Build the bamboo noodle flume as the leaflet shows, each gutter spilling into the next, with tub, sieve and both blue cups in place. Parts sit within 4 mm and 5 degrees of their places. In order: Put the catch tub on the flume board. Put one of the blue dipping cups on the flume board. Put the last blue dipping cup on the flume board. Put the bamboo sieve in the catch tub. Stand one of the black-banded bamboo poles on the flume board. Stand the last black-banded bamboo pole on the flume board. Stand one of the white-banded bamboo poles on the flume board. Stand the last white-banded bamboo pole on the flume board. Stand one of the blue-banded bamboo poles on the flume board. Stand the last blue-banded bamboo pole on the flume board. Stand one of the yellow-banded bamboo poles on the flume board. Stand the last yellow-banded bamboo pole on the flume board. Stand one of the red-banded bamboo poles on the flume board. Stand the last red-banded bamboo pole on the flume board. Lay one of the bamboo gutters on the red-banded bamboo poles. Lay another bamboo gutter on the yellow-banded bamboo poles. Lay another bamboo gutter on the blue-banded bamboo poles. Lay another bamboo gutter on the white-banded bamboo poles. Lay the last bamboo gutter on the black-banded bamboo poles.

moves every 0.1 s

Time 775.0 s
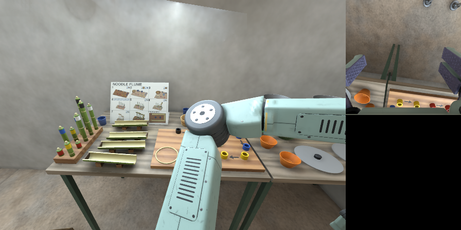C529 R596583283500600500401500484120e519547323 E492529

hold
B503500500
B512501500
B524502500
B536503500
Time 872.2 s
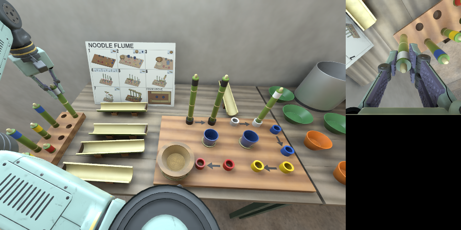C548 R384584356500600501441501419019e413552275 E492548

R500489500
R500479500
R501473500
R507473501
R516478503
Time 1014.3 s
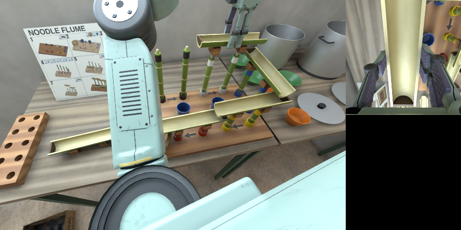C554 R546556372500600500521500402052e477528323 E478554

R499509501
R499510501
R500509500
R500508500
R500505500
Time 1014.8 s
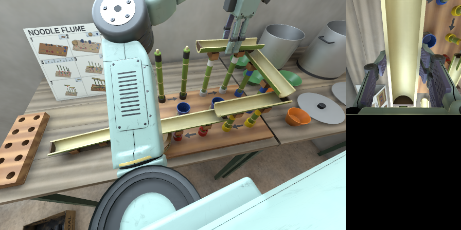C554 R546561373500600500521500402052e475530324 E478554

R499504500
hold
hold
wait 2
R500501500500500500520
hold
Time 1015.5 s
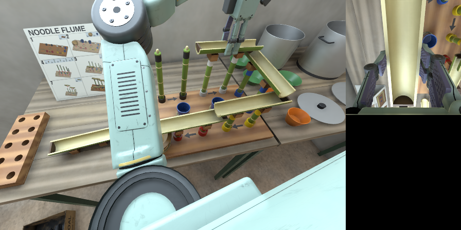C554 R545562373500600500521500402052e475530324 E478554

hold
hold
hold
hold
hold
hold
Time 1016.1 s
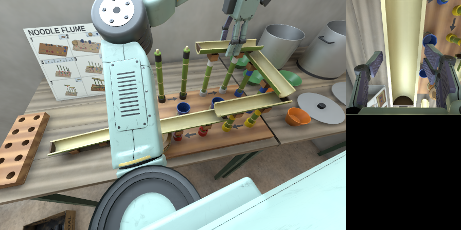C554 R545562373500600500521500402072e474530324 E478554

R500494500
R500488500
R501481500
R499477499
R492478494
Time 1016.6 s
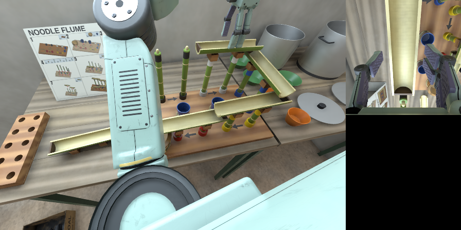C554 R545554372500600500521500402072e477527323 E478554

R484482488501499499500
R472485480501499498500
R462487472500499497504
R456492468500498497500
R454497466500498496500
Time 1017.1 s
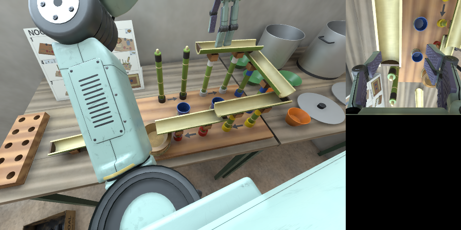C554 R528548360504600502523501403076e459524315 E478554

R454503466500498496500
R454508466500497495500
R453514467500497495500
R453519468500498495500
R453521472500498496500
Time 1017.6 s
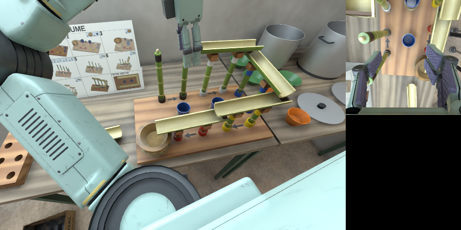C554 R505554342513599505527501404076e430532298 E478554

R453521475500498497500
R451520477499498497500
R449520479499499497500e465522451
R448519481500499498500e471512442
R448519481500499499500e477508439
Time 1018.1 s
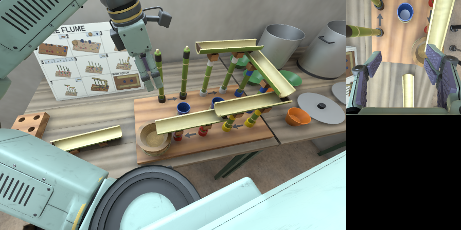C554 R479564331518598507530501405076e411544274 E478554

R449519481500499499500e483507439
R449521482e488505438
R449523481500499499500e492509441
R451525482e495511444
R452527482500499499500e498513450
